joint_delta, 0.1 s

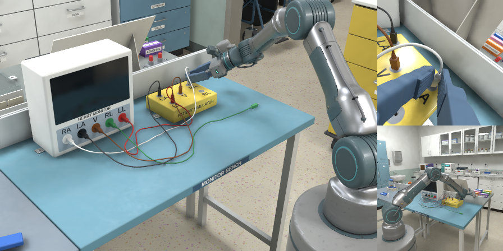R joints 8 48 82 83 47 58, 807 80 80, 55 66 -51, 79 -62 5, 11. Torso joints 48. Base. Camera -603 820 805, 76 -40 -50, -45 -89 3

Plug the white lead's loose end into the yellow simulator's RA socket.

R501507501506499490489 B500500500
